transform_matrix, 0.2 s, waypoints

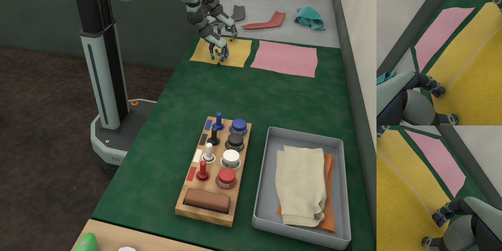R 515 -119 13, 1 0 -100, 100 3 1, 29, tips 12 18 105, 20 61 106, 5 58 106, -8 34 55. L 509 69 13, 0 0 -100, -100 -5 0, 39, tips 12 -14 105, 19 -64 105, 5 -68 105, -8 -34 56. Base. Camera 743 -1292 681, -22 72 -66, 96 29 -1
right matrix: -0.033 0.999 0.009 0.515 0.999 0.034 -0.005 -0.119 -0.005 0.009 -1.000 0.013; gripper: 0.029; thumb: 0.012 0.018 0.105; index: 0.020 0.061 0.106; middle: 0.005 0.058 0.106; ring: -0.008 0.034 0.055
left matrix: 0.049 -0.999 0.002 0.509 -0.999 -0.049 0.000 0.069 0.000 -0.002 -1.000 0.013; gripper: 0.039; thumb: 0.012 -0.014 0.105; index: 0.019 -0.064 0.105; middle: 0.005 -0.068 0.105; ring: -0.008 -0.034 0.056
base: 0.000 0.000 0.000

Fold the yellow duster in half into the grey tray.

right matrix: -0.035 0.999 -0.002 0.513 0.999 0.035 -0.007 -0.119 -0.007 -0.002 -1.000 0.010; gripper: 0.011; thumb: 0.012 0.023 0.105; index: 0.020 0.059 0.105; middle: 0.005 0.052 0.106; ring: -0.008 0.033 0.056
left matrix: 0.049 -0.999 0.000 0.509 -0.999 -0.049 -0.001 0.069 0.001 0.000 -1.000 0.010; gripper: 0.025; thumb: 0.012 -0.019 0.105; middle: 0.005 -0.066 0.105
